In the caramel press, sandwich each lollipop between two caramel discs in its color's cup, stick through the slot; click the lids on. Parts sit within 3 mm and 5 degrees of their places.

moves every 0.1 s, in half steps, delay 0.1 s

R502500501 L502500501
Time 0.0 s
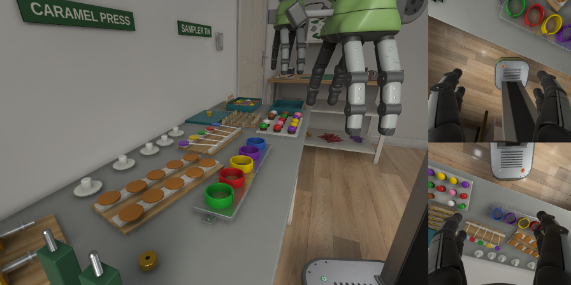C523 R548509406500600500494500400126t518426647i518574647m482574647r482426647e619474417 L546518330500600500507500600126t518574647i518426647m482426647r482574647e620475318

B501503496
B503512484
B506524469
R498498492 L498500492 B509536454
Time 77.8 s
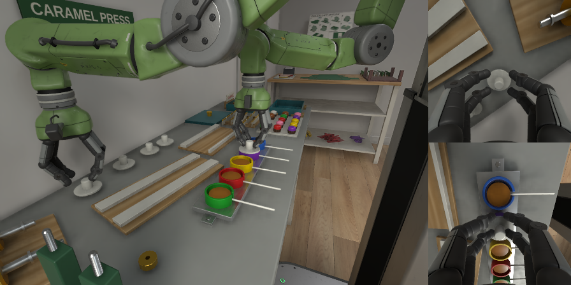C523 R526557398501600500591499459012t518486646i518514647m482516649r482484649e601497412 L426557355500600500406500465031t518523647i518476646m482477647r482523647e500490332

Rt500495500i500504500m500485491r500511494
R499496502t500490500i500509500m500491492r500505494
Rm500493492r500504494
Rm500494493r500502495
R499488502m500495495r500501497
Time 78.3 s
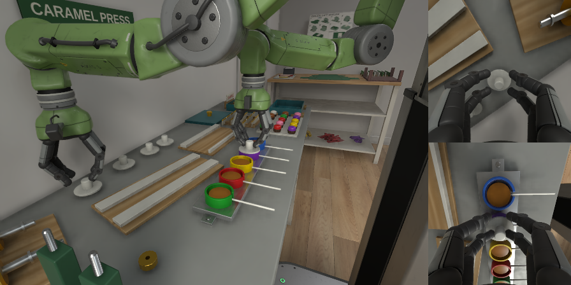C523 R525557398501600500591500459029t518477646i518522647m482517645r482484645e601497412 L426557355500600500406500465031t518523647i518476646m482477647r482523647e500490332

R494474501m500496496r500500498
R471466505500502500500m500496498r500498500
R436466513500506500500m500498499r500495502
R411476518500512500500m500506504r500494504
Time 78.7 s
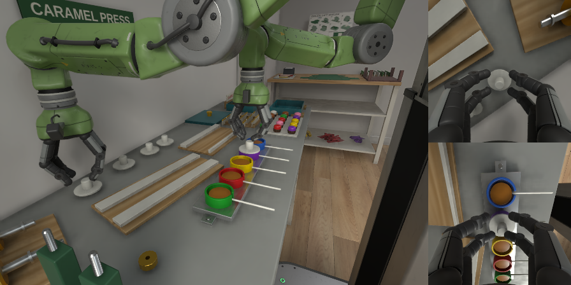C523 R523553399500600500591500459031t518476646i518523647m482515642r482484643e598497411 L426557355500600500406500465031t518523647i518476646m482477647r482523647e500490332

R399488522500520500500m500509505r500495503
R395496521500526500500r500497502
R395498521502530501500
R396498522501534503500r500499500
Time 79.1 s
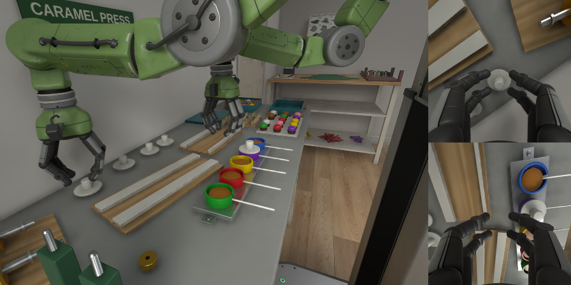C523 R502550403501600500585499447031t518476646i518523647m482522646r482477646e578497408 L426557355500600500406500465031t518523647i518476646m482477647r482523647e500490332

R396498522501538503500m500501500
R396498522501540503500
R395498521501540503500
R395500521501538503500
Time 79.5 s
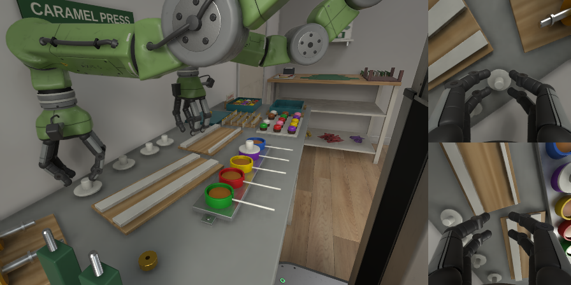C523 R480550407501600500568500427031t518476646i518523647m482523647r482477647e556495408 L426557355500600500406500465031t518523647i518476646m482477647r482523647e500490332

R395500521501536503500
R405508521499532502500
R421522517499528502500
R450532510501522503500
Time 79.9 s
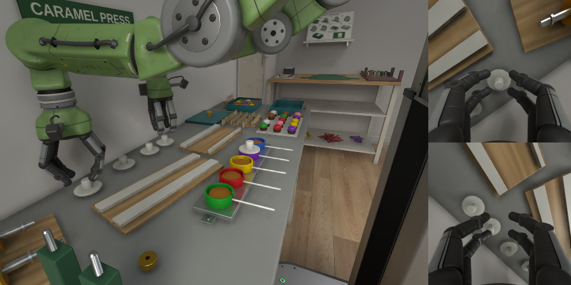C523 R458551411501600500547499412031t518476646i518523647m482523647r482477647e535487410 L426557355500600500406500465031t518523647i518476646m482477647r482523647e500490332

R476530503501516503500
R494522501501510503500
R503510499
hold
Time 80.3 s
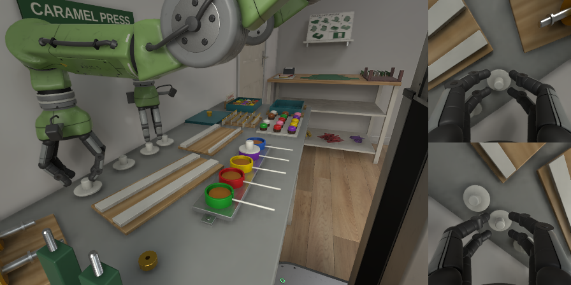C523 R450557413501600500536500407031t518476646i518523647m482523647r482477647e526483410 L426557355500600500406500465031t518523647i518476646m482477647r482523647e500490332

hold
hold
R504522501 L503520502
R506540502t500502500i500497500m500497500r500503500 L503538502t500497500i500502500m500503500r500497500
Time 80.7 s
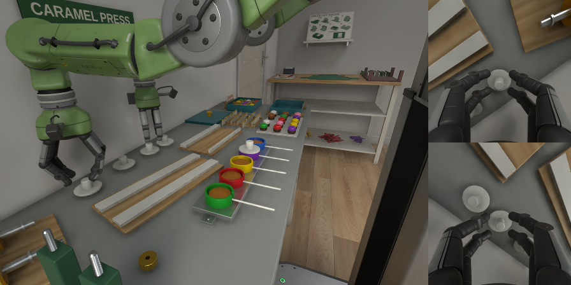C523 R450557413500600500535500406031t518476646i518523647m482523647r482477647e527483410 L426557355500600500406500465031t518523647i518476646m482477647r482523647e500490332

R506540502t500507500i500495500m500495500r500505500 L503540502t500495500i500508500m500505500r500494500
R503526502t500509500i500495500m500495500 L502524501t500495500i500506500m500505500
R504514501t500504500i500495500m500495500r500505500 L504512501t500495500m500505500r500494500
Rt500503500i500495500m500495500r500505500 Lt500495500i500504500m500505500
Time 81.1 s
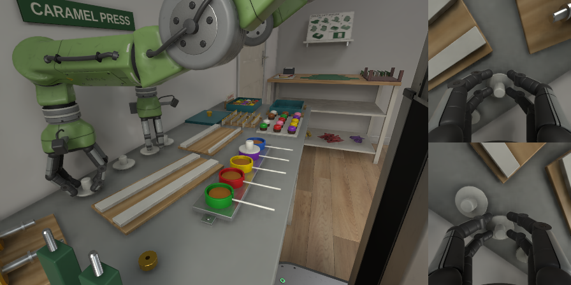C523 R451565413501600500535500406021t518482646i518519647m482520647r482480647e526483411 L426565355501600500406501465022t518519647i518481646m482481647r482519647e499491332

Ri500496499m500496499r500503499 Lt500497499i500504499m500505498r500495498
Rt500505498i500492497m500491497r500508497 Lt500495498i500510497m500511496r500489496
Rt500509496i500487494m500486494r500514494 Lt500492496i500514494m500516493r500483493
R502496501t500509496i500487494m500484493r500516493 L500496500
